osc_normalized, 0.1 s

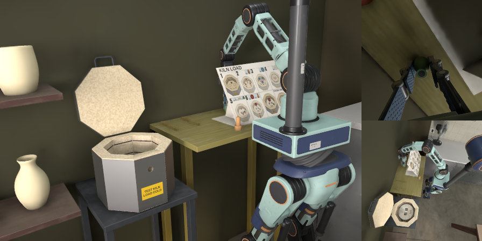R 591 -53 952, 0 0 -100, -97 23 0, 30. Base. Camera -823 891 1370, 87 -40 -28, -43 -90 -5

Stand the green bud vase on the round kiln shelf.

[-0.001, 0.003, 0.080, 0.000, 0.000, 0.000, 1.00, 0.000, 0.000, 0.000]
